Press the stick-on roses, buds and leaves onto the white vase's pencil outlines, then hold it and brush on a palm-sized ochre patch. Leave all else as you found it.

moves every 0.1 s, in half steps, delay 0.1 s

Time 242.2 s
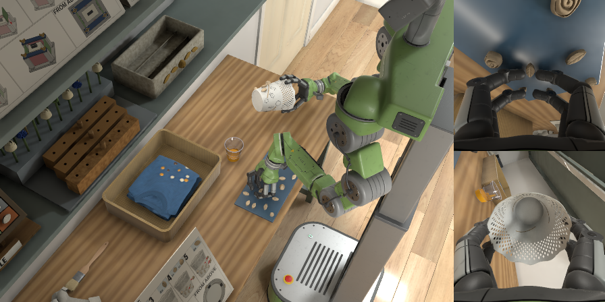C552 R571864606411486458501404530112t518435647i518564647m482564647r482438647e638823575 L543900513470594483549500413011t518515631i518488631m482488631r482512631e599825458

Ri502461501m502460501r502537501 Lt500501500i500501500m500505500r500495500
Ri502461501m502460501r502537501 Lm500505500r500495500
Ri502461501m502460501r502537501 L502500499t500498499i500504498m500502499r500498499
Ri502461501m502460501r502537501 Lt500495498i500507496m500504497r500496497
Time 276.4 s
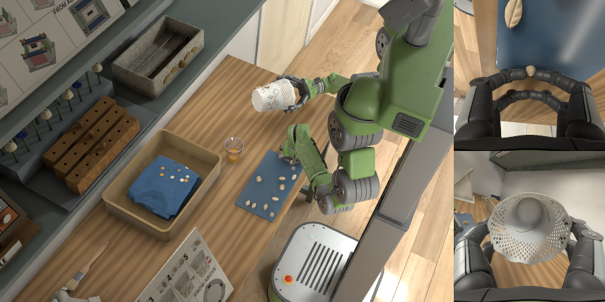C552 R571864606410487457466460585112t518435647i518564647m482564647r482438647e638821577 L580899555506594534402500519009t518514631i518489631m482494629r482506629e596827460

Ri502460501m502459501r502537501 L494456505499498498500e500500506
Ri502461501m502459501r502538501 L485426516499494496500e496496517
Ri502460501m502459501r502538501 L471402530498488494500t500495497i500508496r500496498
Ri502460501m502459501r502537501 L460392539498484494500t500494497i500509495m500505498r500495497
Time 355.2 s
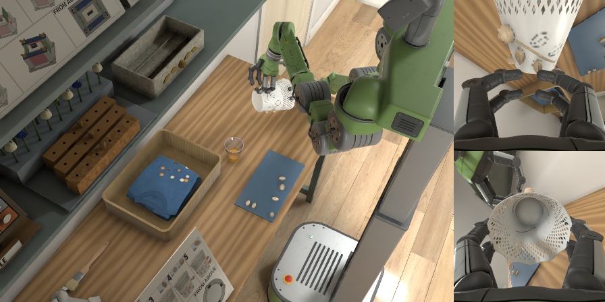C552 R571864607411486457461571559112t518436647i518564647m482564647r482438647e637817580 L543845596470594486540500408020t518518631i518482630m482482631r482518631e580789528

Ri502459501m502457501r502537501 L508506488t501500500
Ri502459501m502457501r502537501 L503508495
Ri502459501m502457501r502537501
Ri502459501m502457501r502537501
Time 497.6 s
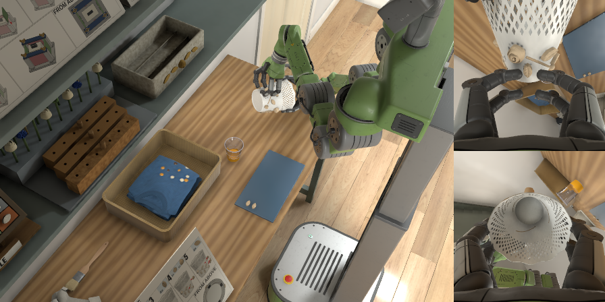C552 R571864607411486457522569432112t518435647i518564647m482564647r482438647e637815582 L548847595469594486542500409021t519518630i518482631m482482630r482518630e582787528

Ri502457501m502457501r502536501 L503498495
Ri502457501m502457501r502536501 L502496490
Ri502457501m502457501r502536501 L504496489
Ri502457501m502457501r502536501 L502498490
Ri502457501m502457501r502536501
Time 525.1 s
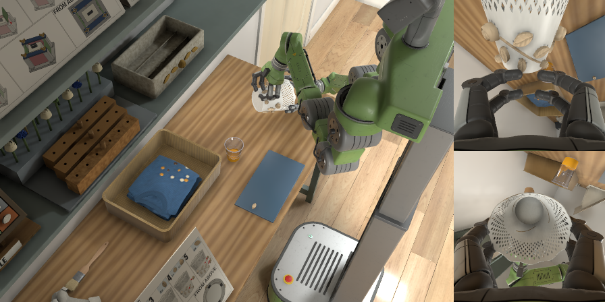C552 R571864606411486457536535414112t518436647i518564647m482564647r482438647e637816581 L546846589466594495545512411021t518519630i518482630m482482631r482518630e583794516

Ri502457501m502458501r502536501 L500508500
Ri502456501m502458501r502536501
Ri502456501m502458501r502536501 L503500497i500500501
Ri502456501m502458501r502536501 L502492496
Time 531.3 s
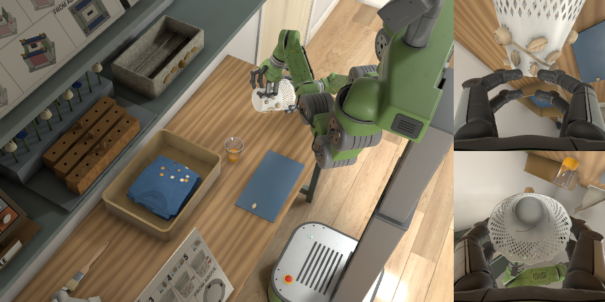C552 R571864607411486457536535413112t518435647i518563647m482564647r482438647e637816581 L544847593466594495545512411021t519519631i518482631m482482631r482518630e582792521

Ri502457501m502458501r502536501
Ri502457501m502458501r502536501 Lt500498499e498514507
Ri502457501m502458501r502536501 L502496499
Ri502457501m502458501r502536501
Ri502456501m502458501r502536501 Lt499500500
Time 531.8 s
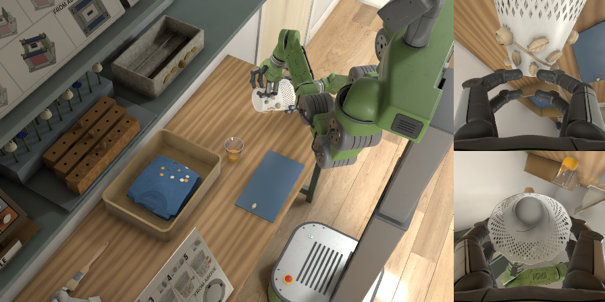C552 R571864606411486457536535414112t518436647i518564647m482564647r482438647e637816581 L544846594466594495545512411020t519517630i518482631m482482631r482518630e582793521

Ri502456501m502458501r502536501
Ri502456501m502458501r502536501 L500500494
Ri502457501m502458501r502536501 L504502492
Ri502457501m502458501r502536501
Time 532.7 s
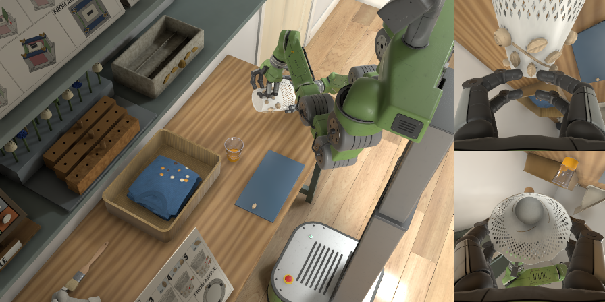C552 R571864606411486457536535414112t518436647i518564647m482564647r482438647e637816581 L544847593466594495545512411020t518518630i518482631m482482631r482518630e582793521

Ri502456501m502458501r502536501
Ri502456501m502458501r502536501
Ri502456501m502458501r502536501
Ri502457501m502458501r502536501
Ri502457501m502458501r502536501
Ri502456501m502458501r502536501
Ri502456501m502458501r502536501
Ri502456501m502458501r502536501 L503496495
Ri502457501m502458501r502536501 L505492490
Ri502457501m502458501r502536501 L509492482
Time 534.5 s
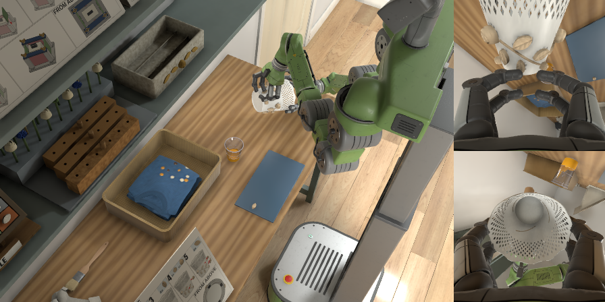C552 R571864607411486457536535414112t518436647i518564647m482564647r482438647e637816581 L546847589466594495545512411020t518518630i518482630m482482631r482518630e584795517

Ri502456501m502458501r502536501 L502490496
Ri502456501m502458501r502536501 L500490503
Ri502456501m502458501r502536501 L496494514
Ri502456501m502458501r502536501 L496502514
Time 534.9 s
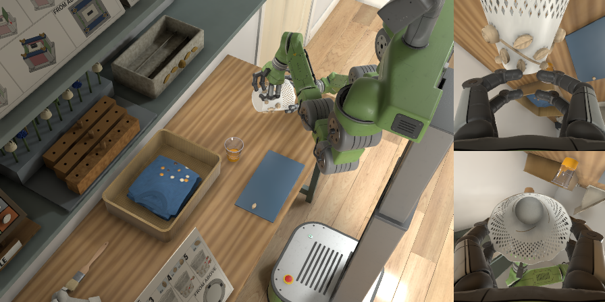C552 R571864606411486457536535414112t518436647i518564647m482564647r482438647e637816581 L546846590466594495545512411020t518518630i518482631m482482631r482518630e583794518

Ri502456501m502458501r502536501 L498506507
Ri502456501m502458501r502536501 L500508500
Ri502456501m502458501r502536501 L502502496
Ri502456501m502458501r502536501
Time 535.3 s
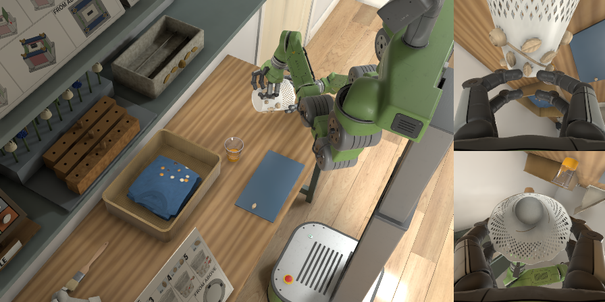C552 R571864607411486457536535414112t518436647i518564647m482564647r482438647e637816581 L545847592466594495545512411020t518518630i518482631m482482631r482518630e583794519

Ri502456501m502458501r502536501
Ri502456501m502458501r502536501
Ri502456501m502458501r502536501
Ri502456501m502458501r502536501
Ri502456501m502458501r502536501
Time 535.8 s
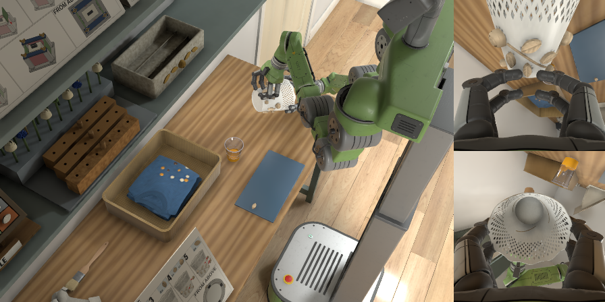C552 R571864606411486457536535414112t518436647i518564647m482564647r482438647e637816581 L546847592466594495545512411020t518518630i518482631m482482631r482518630e583794519

Ri502456501m502458501r502536501
Ri502456501m502458501r502536501 L502498493
Ri502456501m502458501r502536501 L502498490
Ri502456501m502458501r502536501 L502498490
Ri502456501m502458501r502536501
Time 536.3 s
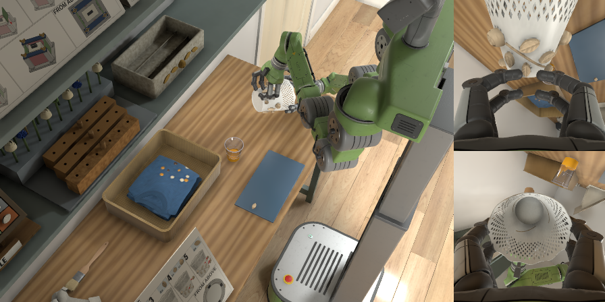C552 R571864606411486457536535414112t518436647i518564647m482564647r482438647e637816581 L546847591466594495545512411020t518518630i518482631m482482631r482518630e583794518

Ri502456501m502458501r502536501
Ri502456501m502458501r502536501
Ri502456501m502458501r502536501
Ri502456501m502458501r502536501 Li500501499
Ri502456501m502458501r502536501
Ri502456501m502458501r502536501
Ri502456501m502458501r502536501
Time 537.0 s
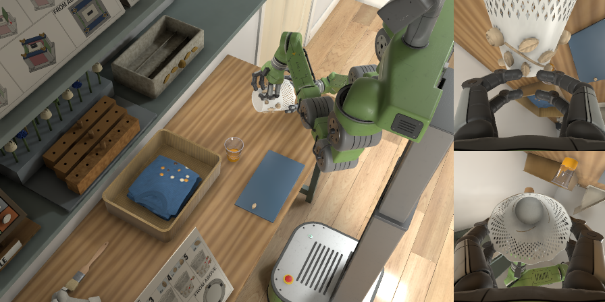C552 R571864606411486457536535414112t518436647i518564647m482564647r482438647e637816581 L546847591466594495545512411020t518518630i518482630m482482631r482518630e583794518

Ri502456501m502458501r502536501 L502498496
Ri502456501m502458501r502536501
Ri502456501m502458501r502536501 L502498496
Ri502456501m502458501r502536501 L502496496
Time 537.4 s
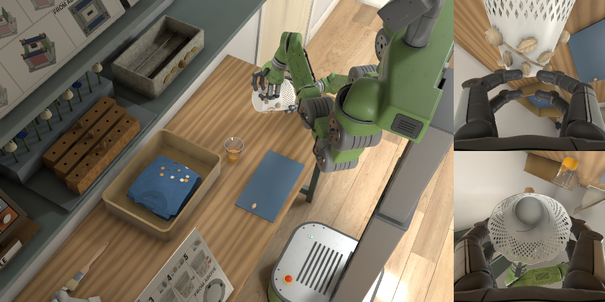C552 R571864606411486457536535414112t518436647i518564647m482564647r482438647e637816581 L546847591466594495545512411020t518518630i518482630m482482631r482518630e583794518

Ri502456501m502458501r502536501
Ri502456501m502458501r502536501 L500498497
Ri502456501m502458501r502536501 L500500500
Ri502456501m502458501r502536501 L498500501
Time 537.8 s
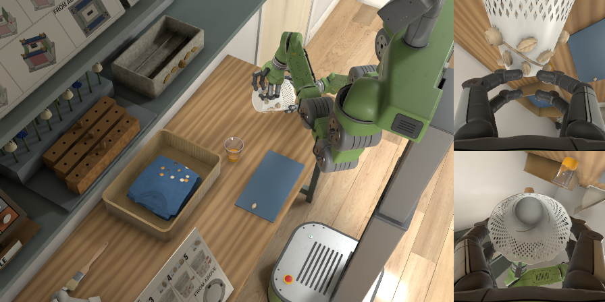C552 R571864606411486457536535414112t518436647i518564647m482564647r482438647e637816581 L546847591466594495545512411020t518518630i518482630m482482631r482518630e583794518

Ri502456501m502458501r502536501 L498500501
Ri502456501m502458501r502536501 L500500497
Ri502456501m502458501r502536501 L503498495
Ri502456501m502458501r502536501 L504498492
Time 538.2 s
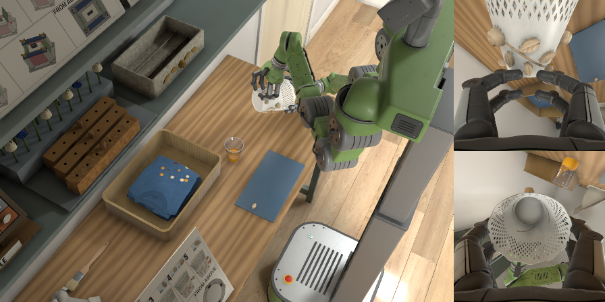C552 R571864606411486457536535414112t518436647i518564647m482564647r482438647e637816581 L546847591466594495545512411020t518518630i518482630m482482631r482518630e583794518

Ri502456501m502458501r502536501
Ri502456501m502458501r502536501
Ri502456501m502458501r502536501
Ri502456501m502458501r502536501
Ri502456501m502458501r502536501
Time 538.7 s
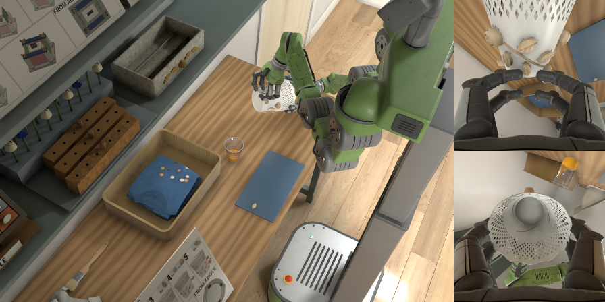C552 R571864606411486457536535414112t518436647i518564647m482564647r482438647e637816581 L546847591466594495545512411020t518518630i518482630m482482631r482518630e583794518

Ri502456501m502458501r502536501
Ri502456501m502458501r502536501
Ri501456501m502458501r502536501
Ri501456501m501458501r502536501 L500496497
Ri501456501m501458501r502536501 L500492500
Ri501456501m501458501r502536501 L500488500
Ri501456501m501458501r501536501 L504490489
Ri501456501m501458501r501536501 L506496482
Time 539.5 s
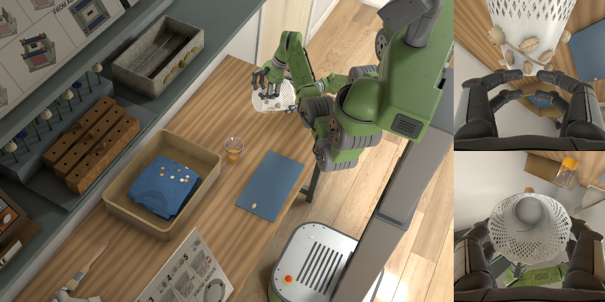C552 R571864606411486457536535414112t518436647i518564647m482564647r482438647e637816581 L546846591466594495545512411020t518518630i518482630m482482631r482518630e583794518

Ri501456501m501458501r501536501 L506502485
Ri501456501m501458501r501536501 L503504495
Ri501456501m501458501r501536501 L502508499
Ri501456501m501458501r501536501 L502510499
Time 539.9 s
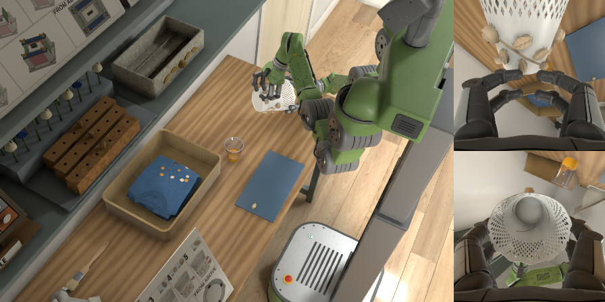C552 R571864606411486457536535414112t518436647i518564647m482564647r482438647e637816581 L546846589466594495545512411020t518518630i518482630m482482631r482518630e584795517

Ri501456501m501458501r501536501 L502508499i500499501
Ri501456501m501458501r501536501 L502502496
Ri501456501m501458501r501536501 L502492496
Ri501456501m501458501r501536501 L500486497i500499502
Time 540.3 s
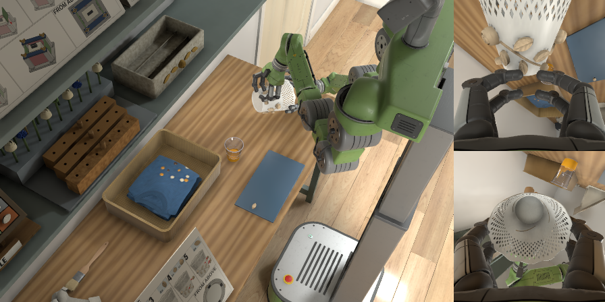C552 R571864607411486457536535414112t518436647i518564647m482564647r482438647e637816581 L546847590466594495545512411019t518518630i518483629m482482631r482518630e584795517

Ri501456501m501458501r501536501 L498488504
Ri501456501m501458501r501536501 L499496508
Ri501456501m501458501r501536501 L500506506i500500499
Ri501456501m501458501r501536501 L501508502
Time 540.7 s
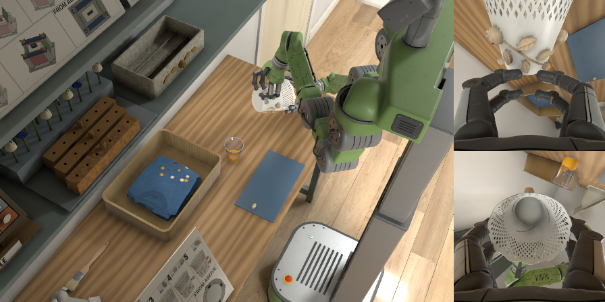C552 R571864606411486457536535414112t518436647i518564647m482564647r482438647e637816581 L546846591466594495545512411020t518518630i518482631m482482631r482518630e583794518

Ri501456501m501458501r501536501 L502506496
Ri501456501m501458501r501536501
Ri501456501m501458501r501536501
Ri501456501m501458501r501536501
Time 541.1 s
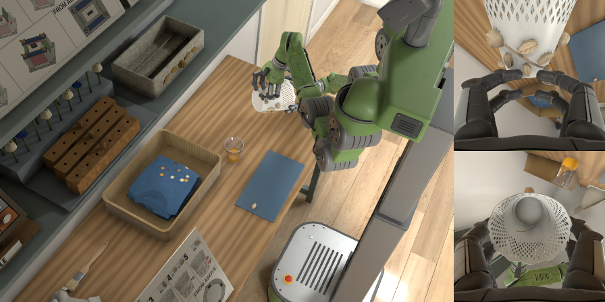C552 R571864606411486457536535414112t518436647i518564647m482564647r482438647e637816581 L546847591466594495545512411020t518518630i518482630m482482631r482518630e583794518

Ri501456501m501458501r501536501 L500500497
Ri501456501m501458501r501536501
Ri501456501m501458501r501536501
Ri501456501m501458501r501536501 L502498493
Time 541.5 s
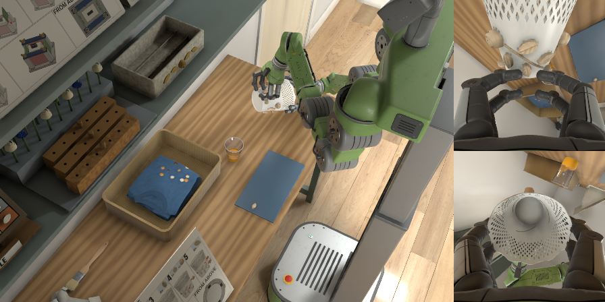C552 R571864606411486457536535414112t518436647i518564647m482564647r482438647e637816581 L546847591466594495545512411020t518518630i518482630m482482631r482518630e583794518

Ri501456501m501458501r501536501 L504496492
Ri501456501m501458501r501536501 L504498492
Ri501456501m501458501r501536501 L503498495
Ri501456501m501458501r501536501
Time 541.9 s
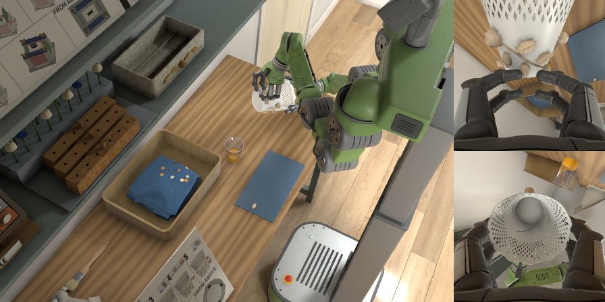C552 R571864606411486457536535414112t518436647i518564647m482564647r482438647e637816581 L547847590466594495545512411021t518518630i518481630m482482631r482518630e584795518

Ri501456501m501458501r501536501 Li500501500
Ri501456501m501458501r501536501
Ri501456501m501458501r501536501
Ri501456501m501458501r501536501
Ri501456501m501458501r501536501
Ri501456501m501458501r501536501
Ri501456501m501458501r501536501 L502498496i500502500
Ri501456501m501458501r501536501
Ri501456501m501458501r501536501 L502498496
Ri501456501m501458501r501536501 Li500502500
Ri501456501m501458501r501536501
Ri501456501m501458501r501536501
Ri501456501m501458501r501536501 L499500498
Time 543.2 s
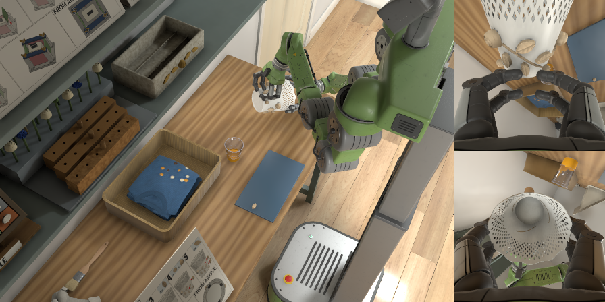C552 R571864606411486457536536414112t518436647i518564647m482564647r482438647e637816581 L547847590466594495545512411020t518518630i518482631m482482631r482518630e584794517

Ri501456501m501458501r501536501 L498500501
Ri501456501m501458501r501536501
Ri501456501m501458501r501536501
Ri501456501m501458501r501536501 L502498493
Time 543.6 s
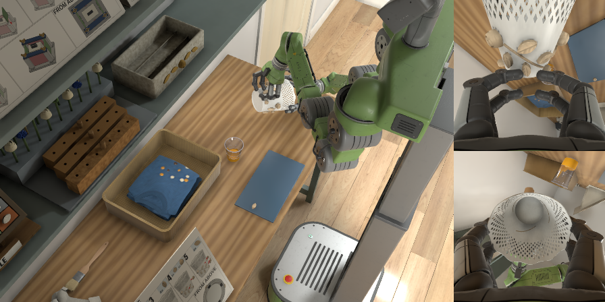C552 R571864606411486457536535414112t518436647i518564647m482564647r482438647e637816581 L546847591466594495545512411019t518518630i518483631m482482631r482518630e583794518

Ri501456501m501458501r501536501 L504498492
Ri501456501m501458501r501536501 Li500500499
Ri501456501m501458501r501535501
Ri501456501m501458501r501535501
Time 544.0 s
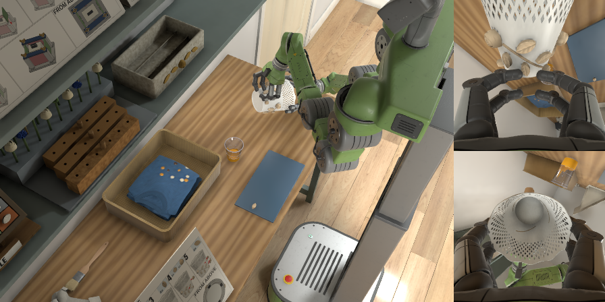C552 R571864606411486457536536414112t518436647i518564647m482564647r482438647e637816581 L547847590466594495545512411020t518518630i518482630m482482631r482518630e584794517

Ri501456501m501458501r501536501
Ri501456501m501458501r501536501
Ri501456501m501458501r501536501
Ri501456501m501458501r501535501
Ri501456501m501458501r501535501
Ri501456501m501458501r501536501
Ri501456501m501458501r501536501 L500498500
Ri501456501m501458501r501536501 L497496503
Ri501456501m501458501r501536501 L498488501
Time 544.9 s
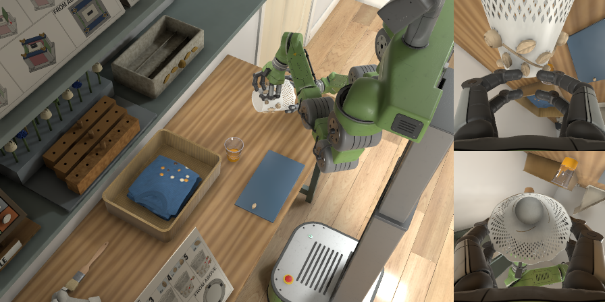C552 R571864606411486457536536414112t518436647i518564647m482564647r482438647e637816581 L547847591466594495545512411020t518518630i518482630m482482631r482518630e584794518

Ri501456501m501458501r501536501 L499480493
Ri501456501m501458501r501536501 L499470477499496498500i500500501
Ri501456501m501458501r501536501 L497472453499490498500
Ri501456501m501458501r501536501 L493490417499484498500
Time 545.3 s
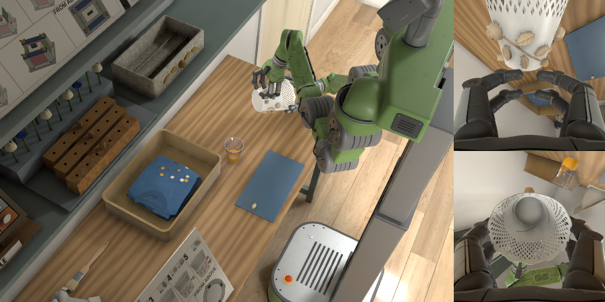C552 R571864607411486457536535414112t518436647i518564647m482564647r482438647e637816581 L546842587466594494547511413020t518518630i518482631m482482631r482518630e583793515

R502498496504500502500i501456501m501458501r501536501 L492518389497480497500
R500496494518502509500i501456501m501458501r501536501 L489536376495478497500
R499496496530506517500i501456501m501458501r501536501 L489546376495478497500
R500498497541508520500i501456501m501458501r501536501 L487552377496478498500
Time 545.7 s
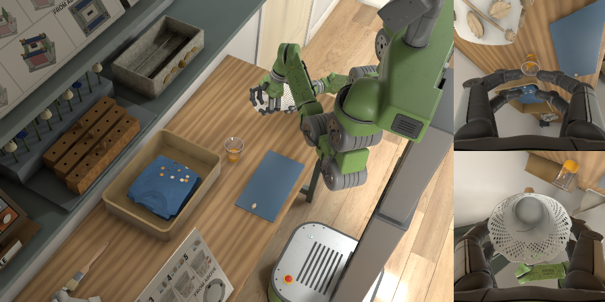C552 R571864606411486457534543416112t518436647i518564647m482564647r482438647e637816581 L544847567469594489558509419020t518518630i518482631m482482631r482518630e584797503

R502500499549508524500i501456501m501458501r501536501 L489556378496478498500
R502498499555508527500i501456501m501458501r501536501 L490558380495478497500
R500496497557510530500i501456501m501458501r501536501 L490560380495480497500
R500498497560510531500i501456501m501458501r501536501 L489560381496480498500
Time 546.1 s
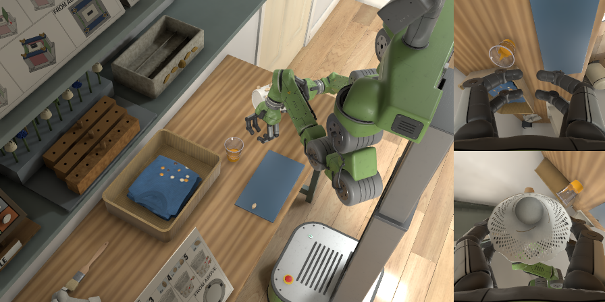C552 R571864606411486457519574436112t518436647i518564647m482564647r482438647e637819579 L542858543473595482570506428020t518518630i518482631m482482631r482518630e587802484

R500498497561510529500i501456501m501458501r501536501 L490562383496480498500
R500498497561510529500i501456501m501458501r501536501 L490564383494480500500
R502498496559510529500i501456501m501458501r501536501 L490568386494480500500
R502498499555508527500i501456501m501458501r501535501 L491572390496482498500
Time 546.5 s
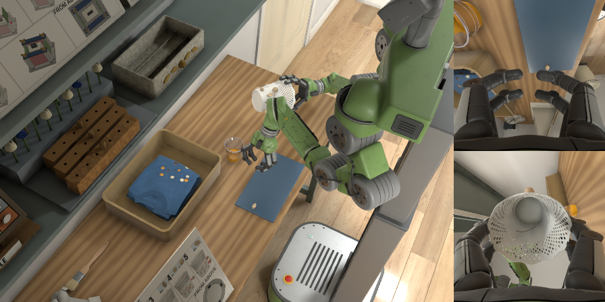C552 R571864606411486457498596473112t518436647i518564647m482564647r482438647e638821576 L539871519477594476579503439020t518518630i518482631m482482631r482518630e592806469

R502498499549508524500i501456501m501458501r501535501 L492576394496482498500
R502498499542508522500i501456501m501458501r501536501 L492580404496482498500
R502498496533506517500i501456501m501458501r501536501 L494578421497486500500
R500498497518502511500i501456501m501458501r501536501 L497560450498490501500
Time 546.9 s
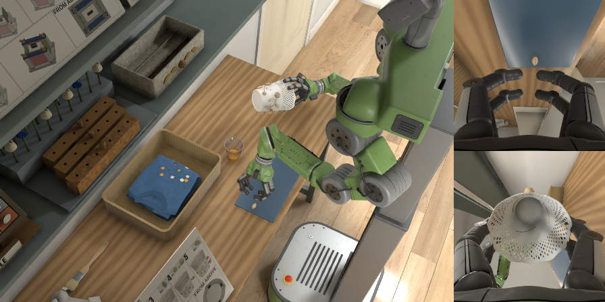C552 R571864606411486457482598507112t518436647i518564647m482564647r482438647e638823575 L538887498483594471586500449020t518518630i518482631m482482631r482518630e598810461

Ri501456501m501458501r501535501 L499540474
Ri501456501m501458501r501536501e502514487 L501520492500498500500e506538495
R500496500500500500500i501456501m501458501r501536501 L500508497
Ri501456501m501458501r501536501
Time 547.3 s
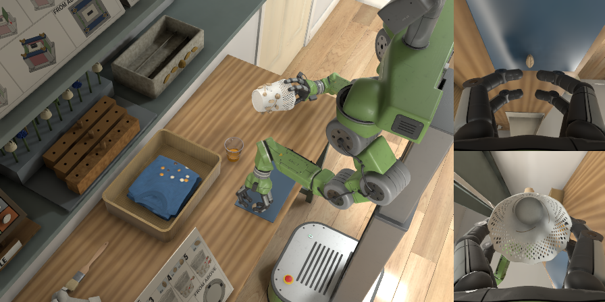C552 R571864606411486457479597512112t518436647i518564647m482564647r482438647e638824574 L537895494484594470588500452020t518518630i518482631m482482631r482518630e600815460

Ri501456501m501458501r501535501
Ri501456501m501458501r501535501e501506492 L502500499
Ri501456501m501458501r501536501
Ri501456501m501458501r501536501
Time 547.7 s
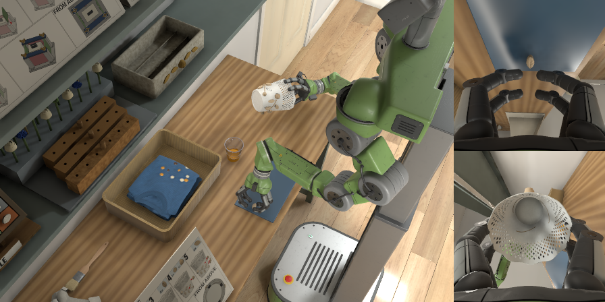C552 R571864606411486457479597512112t518436647i518564647m482564647r482438647e638825574 L537895494484594470588500452020t518518630i518482631m482482631r482518630e600817460

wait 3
L502500499
hold
hold
L502502499
L503506497500498500500
L503508497
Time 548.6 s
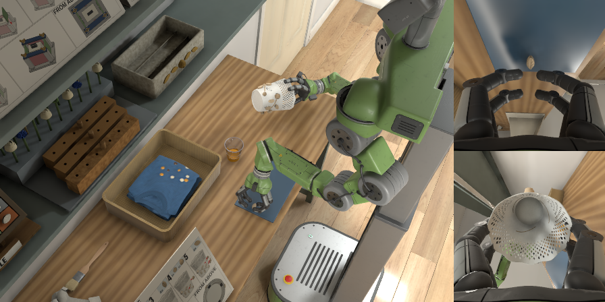C552 R571864606411486457479597512112t518436647i518564647m482564647r482438647e638825573 L537896494484594470588500453020t518518630i518482631m482482631r482518630e600817460

L503508497500498500500
L502514499
L502520499
L502518499
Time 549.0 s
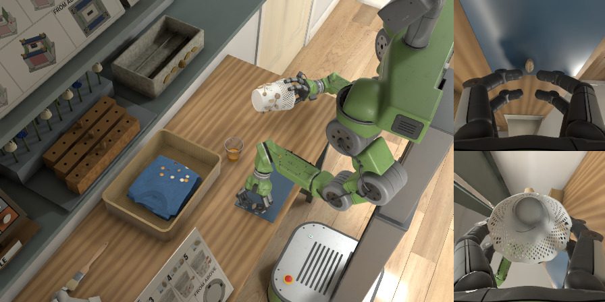C552 R571864606411486457479597512112t518436647i518564647m482564647r482438647e638825573 L538899494484594470588500453020t518518630i518482631m482482631r482518630e600818461

L502512499
hold
hold
hold
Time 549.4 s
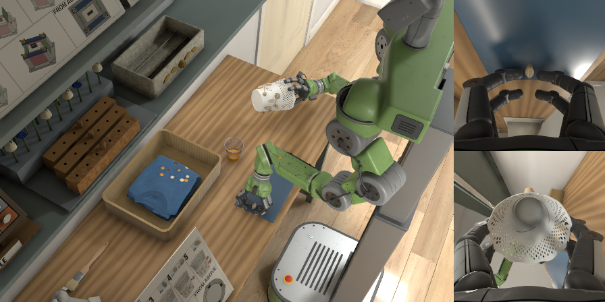C552 R571864606411486457479597512112t518436647i518564647m482564647r482438647e638825573 L538900494484594470588500453020t518518630i518482631m482482631r482518630e599818461

Lt500495500i500505500m500505500r500496501
L500500497
Li500506500m500505500r500495500
L500498497t500497500i500506500m500505500r500495500
Lt500497500i500501500m500505500r500495500
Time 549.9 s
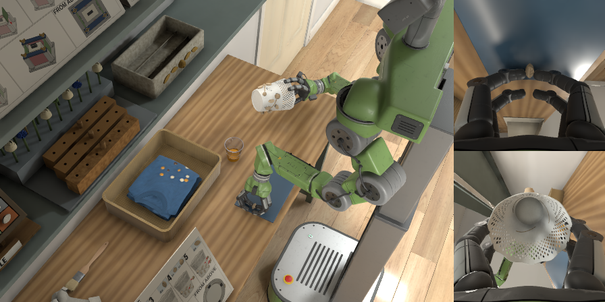C552 R571864606411486457479597512112t518436647i518564647m482564647r482438647e638825573 L537900494484594470588500453010t518513631i518488631m482488631r482513631e599818461

L502498499t500502500i500500499m500505500r500495500
Lm500505500r500495500
Lm500505500r500495500
Lt500497499i500504498m500502498r500498498
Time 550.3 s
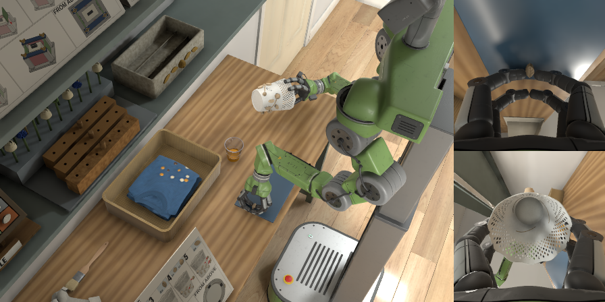C552 R571864606411486457479597512112t518436647i518564647m482564647r482438647e638825573 L538900494484594470588500453011t518514631i518487631m482493631r482508631e599818461

Lt500493497i500508496m500506495r500494495
Lr500495496
R503498497 Lt500496499i500506498m500504498r500496498
Lt501496498i500507497m500504498r500496498
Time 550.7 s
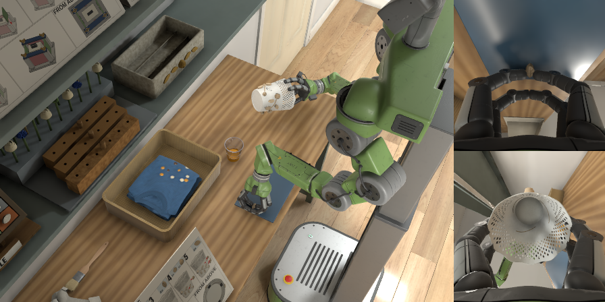C552 R571864606411486457479597512112t518436647i518564647m482564647r482438647e638825573 L537900494484594470588500453008t518512630i518488630m482494629r482506629e599818461

Lt501495498i500508496m500505497r500495497
L502498499t500494497i500510495m500507497r500493497
L502494499
L502490499t500493496i500512494m500508496r500492496
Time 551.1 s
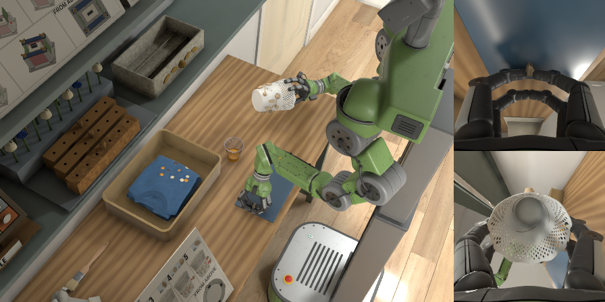C552 R571864606411486457479597512112t518436647i518564647m482564647r482438647e638825573 L538900494484594470588500453008t518512631i518488631m482494630r482506630e600818461

L501482502
L504464520500510500500t500492495i500513492m500510494r500490494
L508444543500520500500
L510434573500532500500t500493496i500512493m500509495r500491495
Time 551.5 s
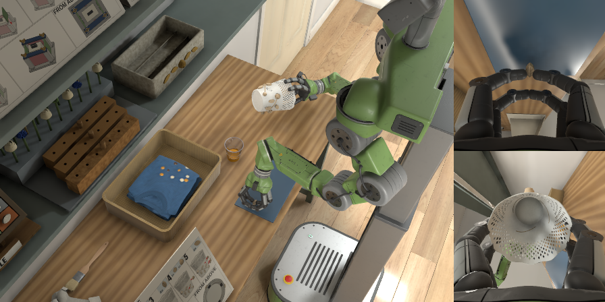C552 R571864606411486457479597512112t518436647i518564647m482564647r482438647e638825573 L538893498482594471585500447008t518512631i518489631m482494630r482506630e599816460

L512436595500540500500t500492495i500513492m500510494r500490494
L512440607500544500500i500514492
L512442610500546500500
L514440609502546499500
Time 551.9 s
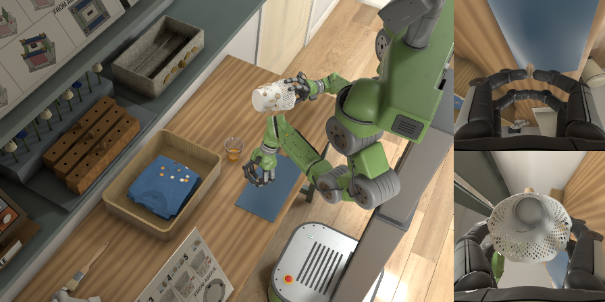C552 R571864606411486457479597512112t518436647i518564647m482564647r482438647e638825573 L540882516475594476569500427008t518512631i518489631m482495630r482506630e595814464

L514436606502548499500
L514434603503548500500
L513432602503548500500
L512432600503550500500
